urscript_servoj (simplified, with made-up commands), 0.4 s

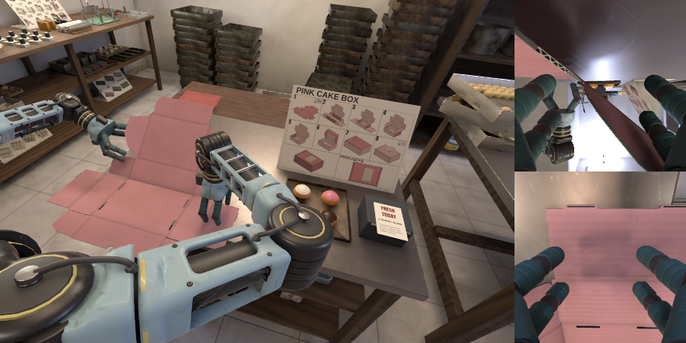R joints 74 53 -85 103 -102 83 49, 475 -226 886, 2 1 -100, -100 -1 -2, 60, tips 19 -38 131, 19 38 131, -19 39 131, -19 -38 131. L joints 60 27 -52 40 -63 81 -4, 606 139 923, 1 -87 -50, 100 0 3, 74, tips 19 45 131, 19 -45 131, -19 -45 131, -19 46 131. Torso joints 704. Base. Camera 44 -417 1447, 74 15 -66, 26 -96 8
right: servoj([1.2865, 0.9284, -1.4792, 1.7897, -1.7788, 1.4535, 0.8525])
right: rq_move(118)
right: set_thumb([0.019, -0.038, 0.131])
right: set_index([0.019, 0.038, 0.131])
right: set_middle([-0.019, 0.039, 0.131])
right: set_ring([-0.019, -0.038, 0.131])
left: servoj([1.0544, 0.4720, -0.9146, 0.7041, -1.0987, 1.4097, -0.0668])
left: rq_move(86)
left: set_thumb([0.019, 0.045, 0.131])
left: set_index([0.019, -0.045, 0.131])
left: set_middle([-0.019, -0.045, 0.131])
left: set_ring([-0.019, 0.046, 0.131])
set_torso([0.704])
set_base([0.000, 0.000, 0.0000])

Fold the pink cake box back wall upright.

right: servoj([1.2655, 0.9238, -1.5261, 1.7299, -1.7851, 1.4017, 0.8085])
right: set_index([0.019, 0.039, 0.131])
right: set_middle([-0.019, 0.038, 0.131])
left: servoj([0.9499, 0.6973, -0.8837, 1.1668, -1.0702, 1.3203, 0.1527])
left: rq_move(87)
left: set_middle([-0.019, -0.046, 0.131])
left: set_ring([-0.019, 0.045, 0.131])
set_base([0.000, 0.000, -0.0001])
